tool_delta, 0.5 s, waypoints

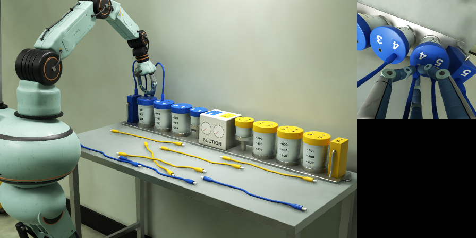R -123 504 2271, 24 97 4, -58 12 80, 8, tips 0 -10 145, 9 6 145, -13 7 146. Base. Camera 676, 0 27 96, 100 0 0

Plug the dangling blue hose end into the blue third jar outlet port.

R501500504501499500538t500534473i460476455m542476456 B500500500
